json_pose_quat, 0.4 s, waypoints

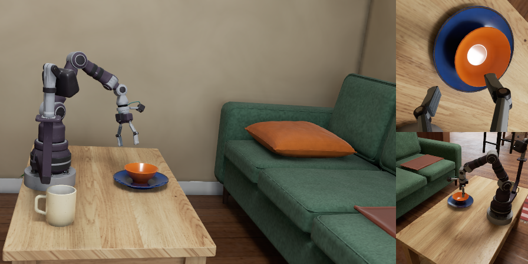R 264 56 140, 19 -23 -96, 72 -63 29, 59. Camera 48 -1691 597, 26 94 -22, 97 -24 10
{"arm": {"position": [0.264, 0.056, 0.140], "rotation": [0.144, 0.902, 0.406, 0.039], "gripper": 0.059}}

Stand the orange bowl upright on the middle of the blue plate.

{"arm": {"position": [0.264, 0.056, 0.166], "rotation": [0.102, 0.907, 0.408, 0.028], "gripper": 0.060}}
